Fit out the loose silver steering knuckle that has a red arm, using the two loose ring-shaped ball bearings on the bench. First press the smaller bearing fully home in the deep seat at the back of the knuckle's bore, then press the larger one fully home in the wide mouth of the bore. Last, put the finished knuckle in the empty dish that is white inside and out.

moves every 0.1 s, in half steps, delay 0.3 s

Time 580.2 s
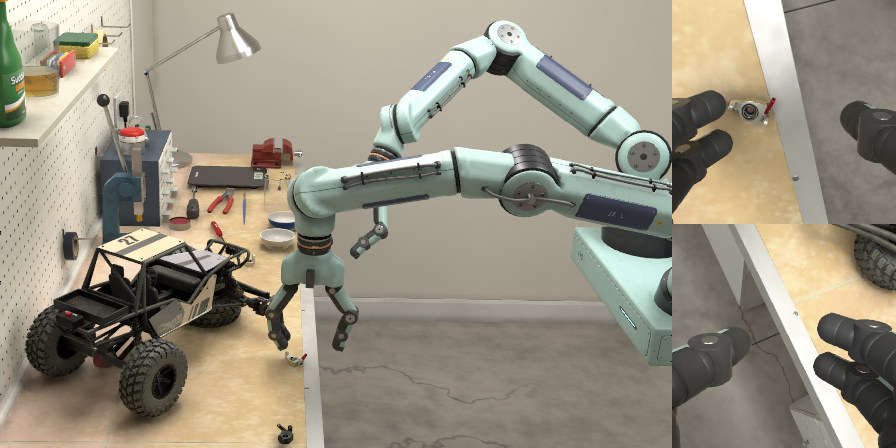C521 R511679695459579454412481544045t500465677i515532678m485533678e599592785 L497700628502600502600499497078t500551677i515451678m485451678e585620626

L514498502498458494500
L513498500498462494500
L510498500499472496500
L506498501498482497500
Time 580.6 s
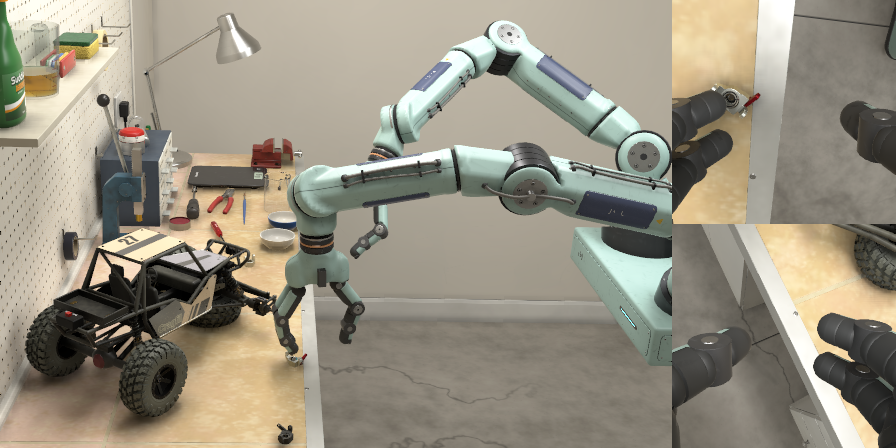C521 R511679695459579454412481544045t500465677i515532678m485533678e599592785 L501699628506600502595494530078t500551677i515451678m485451678e585619627

L503498500499490498500
hold
hold
hold
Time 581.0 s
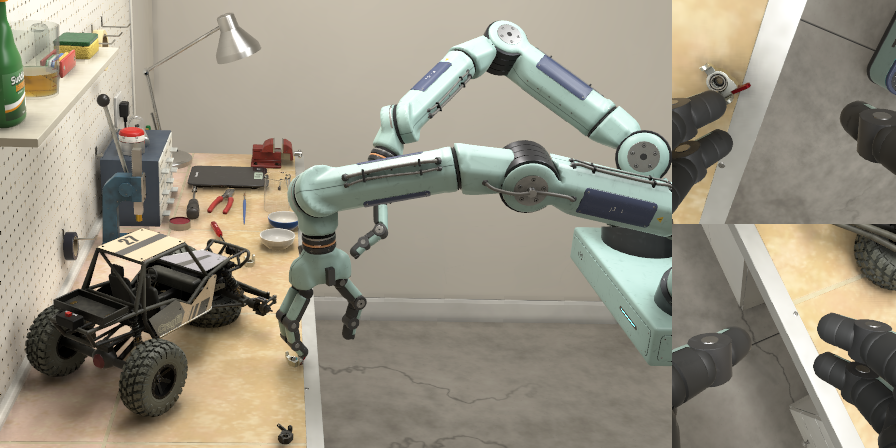C521 R511679695459579454412481544045t500465677i515532678m485533678e599592785 L503699628508600502588492548078t500551677i515451678m485451678e585619627

L498504504500502500500
L496508505
L495514506500502500500
L496516505500502500500
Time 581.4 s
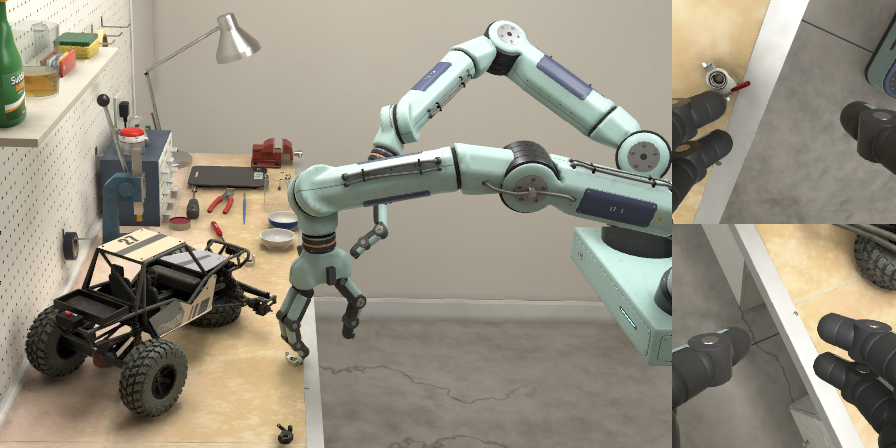C521 R511679695459579454412481544045t500465677i515532678m485533678e599592785 L503699628508600502587492548078t500551677i515451678m485451678e585619627

L498514504500502500500
L498510501
hold
hold
